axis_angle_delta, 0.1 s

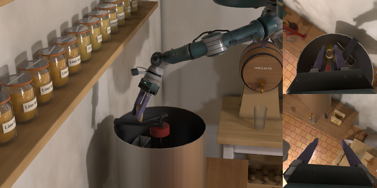R 283 -6 1461, 9 31 -95, 93 -37 -4, 80. L 274 656 1303, 3 49 -87, 100 -8 -1, 28. Camera -1153 1504 2104, 78 -48 -40, -54 -84 -4

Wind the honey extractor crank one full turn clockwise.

right position: 0.0 0.0 0.0
left position: 3.7 -1.2 0.0; rotation: 0.10 -0.06 -0.99 12.6; gripper: 2.4
